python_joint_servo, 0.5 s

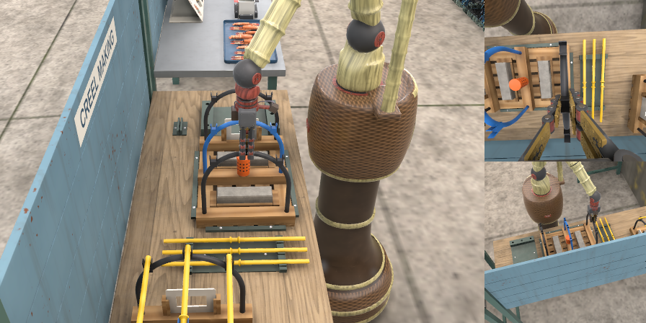R joints -39 13 35 91 0 40 40, 455 347 309, 0 0 -100, 1 100 0, 15. Torso joints 378. Base. Camera 532 1703 1324, -4 -79 -61, -100 4 1
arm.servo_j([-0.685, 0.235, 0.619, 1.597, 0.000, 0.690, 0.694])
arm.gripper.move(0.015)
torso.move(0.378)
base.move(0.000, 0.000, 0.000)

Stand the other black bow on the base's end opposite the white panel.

arm.servo_j([-0.684, 0.251, 0.631, 1.593, 0.003, 0.663, 0.692])
arm.gripper.move(0.000)
